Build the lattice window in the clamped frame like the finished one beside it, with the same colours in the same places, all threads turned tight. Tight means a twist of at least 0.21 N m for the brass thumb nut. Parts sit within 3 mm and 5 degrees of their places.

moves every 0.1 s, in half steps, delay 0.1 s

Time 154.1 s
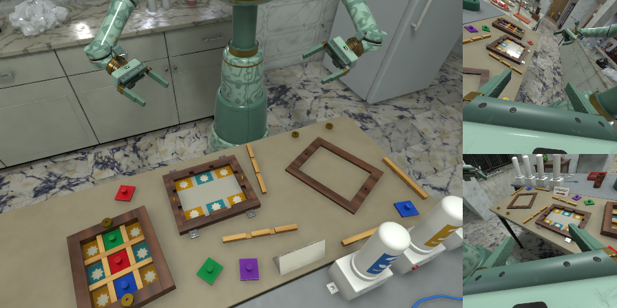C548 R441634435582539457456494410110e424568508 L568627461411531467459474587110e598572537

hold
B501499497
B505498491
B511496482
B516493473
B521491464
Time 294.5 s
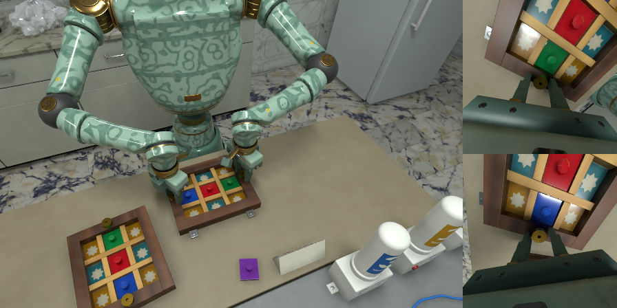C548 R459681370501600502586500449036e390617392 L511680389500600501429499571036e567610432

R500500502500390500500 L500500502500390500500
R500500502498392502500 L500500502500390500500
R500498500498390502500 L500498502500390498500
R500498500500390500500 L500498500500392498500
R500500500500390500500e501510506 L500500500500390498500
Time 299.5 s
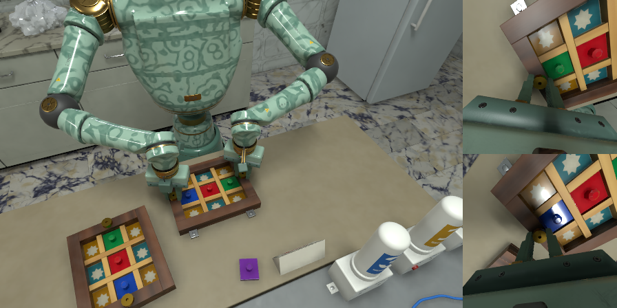C548 R459681370501600502599499484025e391617392 L511680389500600501408500540025e566609432

R500496500500612498500 L502498500500610502500
R500496500500604498500 L502498500500604502500
R500496500500564498500 L502498500500564500500
L502498500500522500500
hold
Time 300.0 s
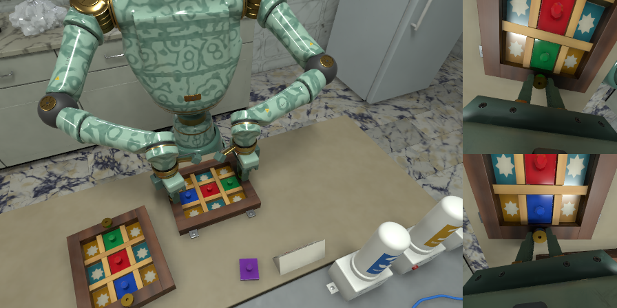C548 R459681371501600502557501418025e390616391 L511680389500600501465499594025e566611433

R500496498500500500500
hold
hold
L500500500500500500500
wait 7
R500496498498492500511 L500500500500492500511
R500496498498454500500 L500498500500454500500
R500498500500412500500 L500498500500414500500
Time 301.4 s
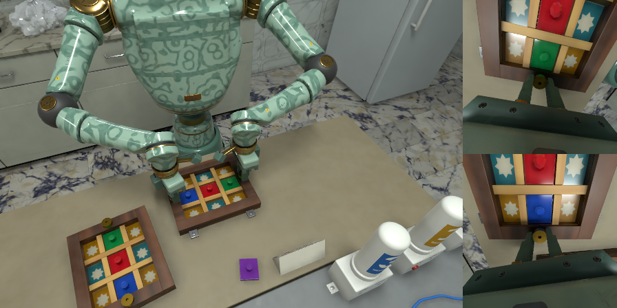C548 R459681370501600502558501419035e390616391 L511680389500600501463499593033e566611433

R500500502500394500500 L500498502500394500500
R500498502500390500500 L500498502500390500500
R500498502500390502500 L500498502500390498500
R500500502500390502500 L500498502500390498500
R500500502500390500500 L500498500500390500500
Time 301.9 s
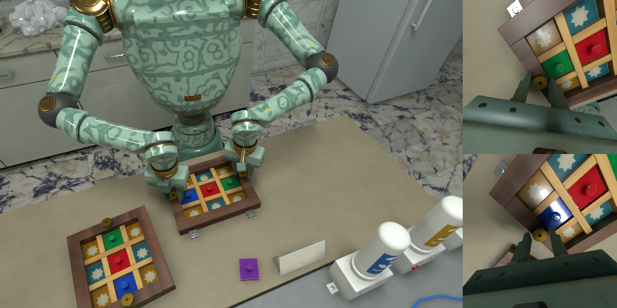C548 R459680370501600502600499498036e390617392 L511680389500600501404500527036e567609432

R500500502500390500500 L500498500500390500500
R500500502498390500500 L500500502500390498500
R500498500498390500500e501510506 L500500502500390498500
R500498500500390502500 L500498500500390500500
R500500502500390502500 L500498500500390500500
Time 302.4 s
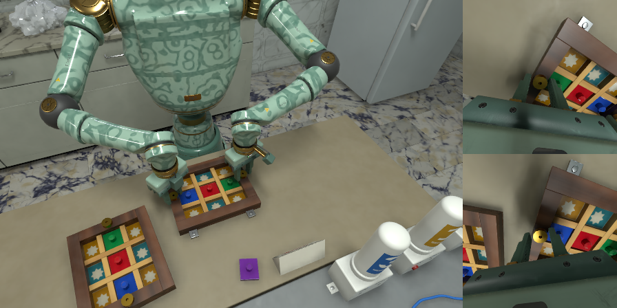C548 R459681370502600502553497585036e390618393 L511680389501600501427501431036e567607431

R500500502500392500500 L500500502500392498500
R500500500498390500500 L498500502500390498500
R498498500498390500500 L498498500500388500500
R500498502500390500500 L500498500500390500500
R500500502500390502500 L502498500500392498500
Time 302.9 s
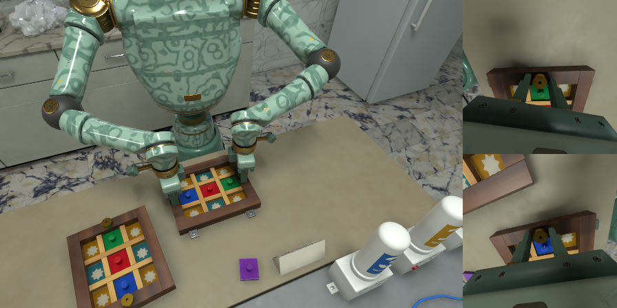C548 R459681370502600502455499589036e391619393 L511680389500600501522501402036e567605430

R500500500498390500500e502510504 L500498500500392498500
R500498500500392500500 L500500502500390500500
R500498502500392500500 L500500502500390500500
R500498502498392500500 L500498500500392498500
R498500502498390500500 L500498500500390498500
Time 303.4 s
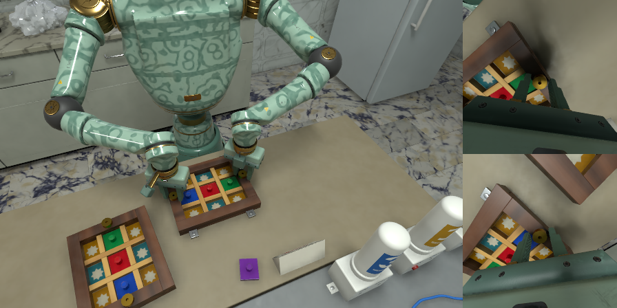C548 R459681370502600502400501508036e391621394 L511680389500600501595500468036e567603429

R498500500500390500500 L500500502500390500500
R500500500500390502500 L500500502500390500500
R502498500500390500500e504510504 L500498500500392500500
R500498500500390500500 L498498500500390498500e497484492
R500500502500392500500 L498498502500390498500
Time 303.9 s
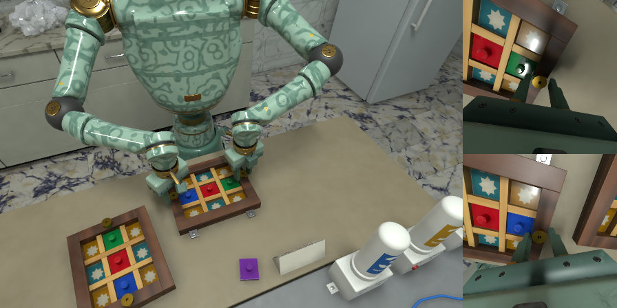C548 R459681370501600502443503418036e391622395 L511680389500600501576499565036e566601428

R500500502498406500464 L500498502500406500464
R500500502500480500500 L500500502500482500500
R500498500500564500500 L500500500500564500500
R500498500500602500500 L500500500500602500500
R500498500500610500500 L500500500500610502500
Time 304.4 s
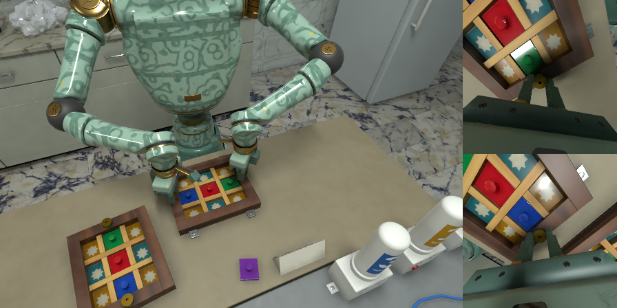C548 R459681370501600502475502403025e391623395 L511680389500600502548498588025e566599427

R500498500500610500500 L500500500500610502500
R500498498500610500500 L500500500500610502500
R500498498500612500500 L500500500500610502500
R500498498500612500500 L500500500500610502500
R498498498500610500500 L500500500500610502500
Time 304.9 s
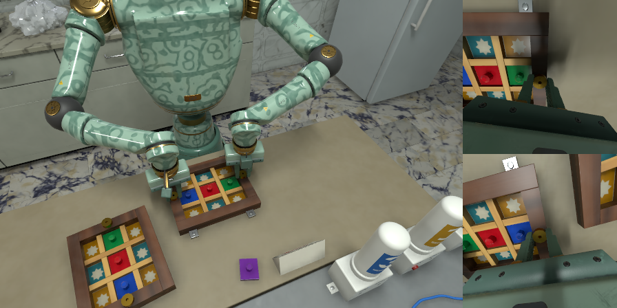C548 R459681371501600502404502471025e391621394 L511680389501600502600499504025e566602429

R498498498500608498500 L500500500500610502500
R498498498500608498500 L500500500500610502500
R498498498500610500500 L500500500500610502500
R498498498500612500500 L500498500502610502500
R498498498500612500500 L502498500502610502500
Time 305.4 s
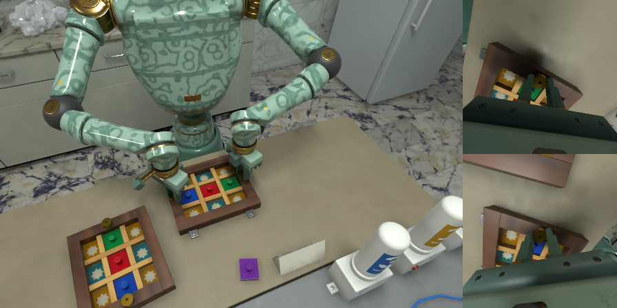C548 R459681371502600503425499567025e391620393 L511680389501600501555500417025e567604430

R498498498500610500500 L502498500500610502500
R498498498500610500500e500500502 L502498500500610500500
R498498498500610500500 L500498500500610500500
R496498500500610500500 L500498500500610500500
R498496500500610500500 L500498500500610500500
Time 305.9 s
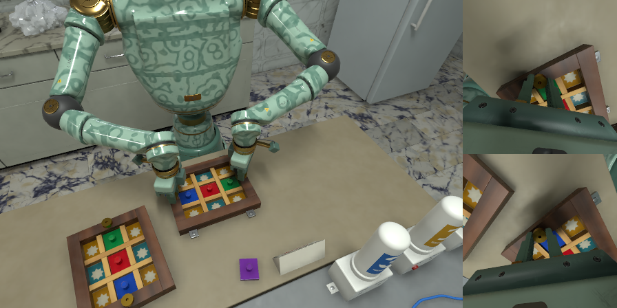C548 R459681371501600502519498598025e391619393 L511680389500600501457501410025e567606431

R498496500500610500500 L500498500500610502500
R498496500500610498500 L502498500500610502500
R498496500500610498500 L502498500500610502500
R498496500500610498500 L500498500500610502500
R498496500500610498500 L500498500500610502500
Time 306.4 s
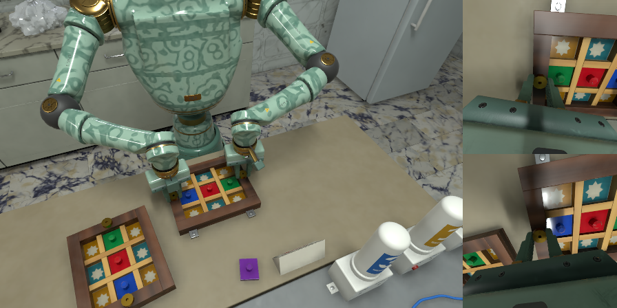C548 R459681370501600502594498535025e391618392 L511680389500600501401500490025e567609432

R498496500500610498500 L500498500500610502500
R500496500500610498500 L500498500500610502500
R500496500500610498500 L500498500500610502500
R500496500500604498500 L500498500500602502500
R500496500500564498500 L500498500502564502500
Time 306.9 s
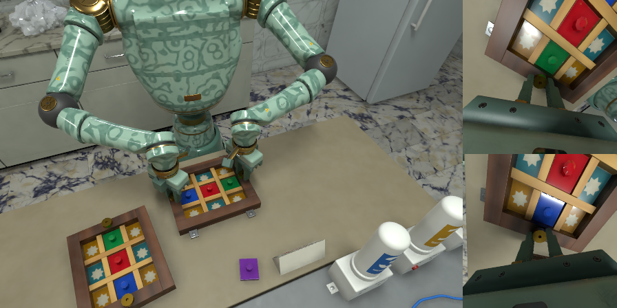C548 R459681371501600502578501437025e391616392 L511680389501600501440500580025e566611433

hold
hold
L500498500500500500500
hold
hold
R500496500498456500511 L500498500500454500511
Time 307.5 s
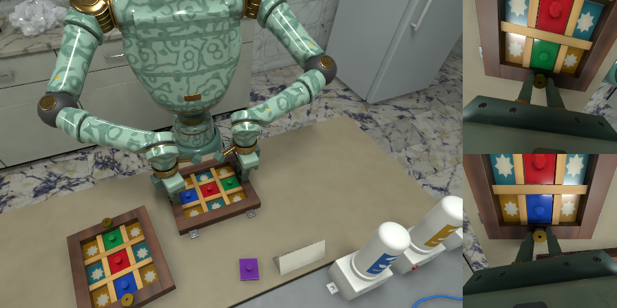C548 R459681371501600502557501418025e390616391 L511680389500600501466499594025e566611433

R500496500498410500500 L500498500500408500500
R500496500500392500500 L500498500500390500500
R500500502500388500500 L500500502500388498500
R500500502500390500500 L500500502500390498500
R500500502500392502500 L498498502500392500500
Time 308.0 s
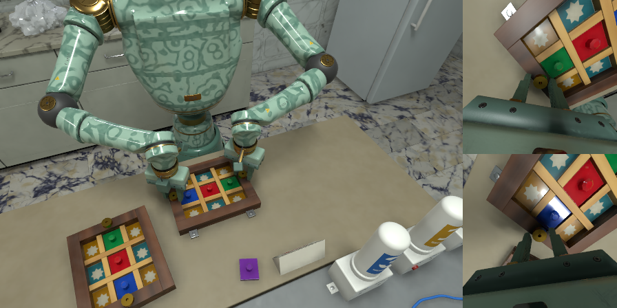C548 R459681370502600502599499488036e390616392 L511680389501600501407500536036e566610432

R500500502500390502500e501512506 L500498502500390500500
R500500502500390500500 L500500502500390498500
R500500500500390500500 L500500500500392498500e499486492
R498500500498390500500 L498498500500390500500
R500498500498392500500 L500498502500390500500
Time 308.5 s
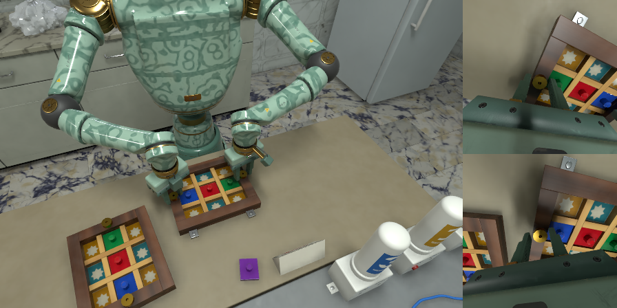C548 R459681370502600502561497579036e391618393 L511680389500600501421501439036e567607431

R500498502500390502500 L500498502500390498500
R500500502500388502500 L500498500500390498500
R500500500500390500500 L500500500500392500500
R500498500500392500500 L500500500500390500500
R500498502498392500500 L500498502500390498500
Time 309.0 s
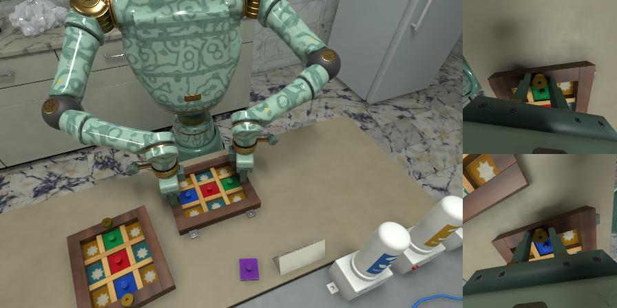C548 R459681370501600503464498593036e391619393 L511680389500600501511501401036e567605430

R500500502498390500500 L500498502500390498500
R498500500500390500500e501510506 L500498500500390500500
R500498500500390500500 L500500500500390500500
R500500502498390500500 L500500502500392498500
R500498502498390500500 L500498502500390498500
